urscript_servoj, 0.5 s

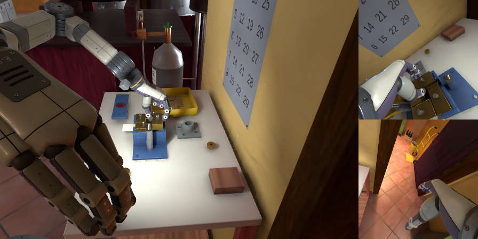R joints 97 13 -57 78 55 -106 52, 624 -35 399, 0 0 -100, 100 0 0, 96, tips 15 -12 123, 21 106 124, 4 106 125, -13 107 122, -28 104 102. L joints 68 102 -86 118 49 -46 66, 436 517 93, 8 -3 -100, -88 -47 -5, 29, tips 15 -24 124, 23 -68 126, 6 -68 125, -10 -43 56, -22 -42 51. Torso joints 638. Base. Camera 785 -161 598, -30 77 -56, 92 38 3
servoj([1.6938, 0.2264, -0.9976, 1.3696, 0.9609, -1.8450, 0.9058]) # right
rq_move(0) # right
set_thumb([0.015, -0.012, 0.123]) # right
set_index([0.021, 0.106, 0.124]) # right
set_middle([0.004, 0.106, 0.125]) # right
set_ring([-0.013, 0.107, 0.122]) # right
set_little([-0.028, 0.104, 0.102]) # right
servoj([1.1827, 1.7731, -1.4953, 2.0678, 0.8610, -0.8024, 1.1541]) # left
rq_move(178) # left
set_thumb([0.015, -0.024, 0.124]) # left
set_index([0.023, -0.068, 0.126]) # left
set_middle([0.006, -0.068, 0.125]) # left
set_ring([-0.010, -0.043, 0.056]) # left
set_little([-0.022, -0.042, 0.051]) # left
set_torso([0.638])
set_base([0.000, 0.000, 0.0000])

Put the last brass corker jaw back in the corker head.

servoj([1.6933, 0.2272, -0.9976, 1.3701, 0.9608, -1.8446, 0.9055]) # right
servoj([1.1655, 1.7502, -1.5186, 2.0510, 0.8174, -0.7801, 1.1924]) # left
rq_move(217) # left
set_thumb([0.018, -0.057, 0.112]) # left
set_index([0.021, -0.049, 0.119]) # left
set_middle([0.005, -0.053, 0.119]) # left
set_little([-0.021, -0.041, 0.051]) # left
